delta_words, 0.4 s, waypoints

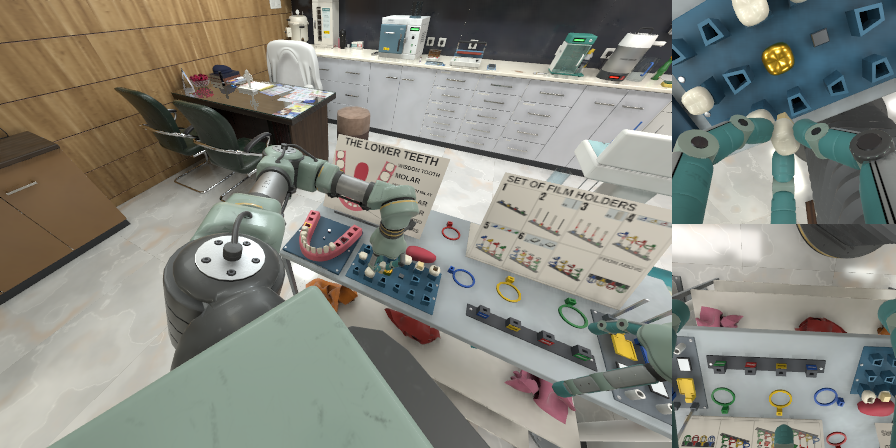R 403 392 59, 0 100 0, -58 0 82, 142, tips 0 -82 147, 71 41 147, -71 41 147. L 135 561 372, 0 100 0, 92 0 -38, 17, tips 0 16 146, 15 -8 146, -14 -9 146. Base. Head 54 46. Camera 648, 0 72 69, 100 0 0

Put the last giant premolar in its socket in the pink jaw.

R left 1 L left 76 up 18 away 70 ccw 37 close 15t500490496i487507493m512508493 B500500500
